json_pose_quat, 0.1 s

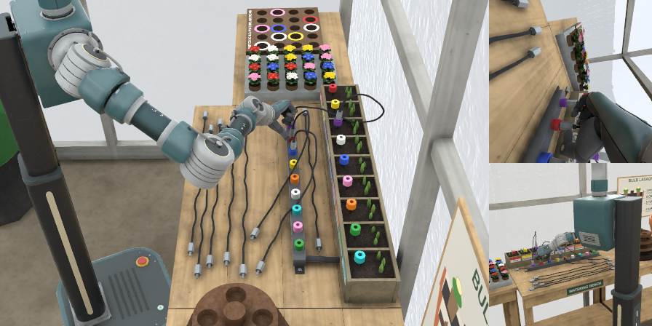R 614 -121 66, 59 -25 -77, 48 87 9, 15, tips 17 26 107, 17 68 107, 6 44 74, -11 40 69, -22 39 59. Base. Camera -40 -1353 1192, 28 69 -67, 92 -40 -3
{"arm": {"position": [0.614, -0.121, 0.066], "rotation": [0.339, 0.246, 0.907, -0.044], "gripper": 0.015, "thumb": [0.017, 0.026, 0.107], "index": [0.017, 0.068, 0.107], "middle": [0.006, 0.044, 0.074], "ring": [-0.011, 0.040, 0.069], "little": [-0.022, 0.039, 0.059]}, "base": [0.000, 0.000, 0.000]}

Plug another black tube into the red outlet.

{"arm": {"position": [0.597, -0.113, 0.082], "rotation": [0.338, 0.246, 0.907, -0.045], "middle": [0.007, 0.044, 0.074], "ring": [-0.010, 0.041, 0.068], "little": [-0.021, 0.039, 0.059]}}
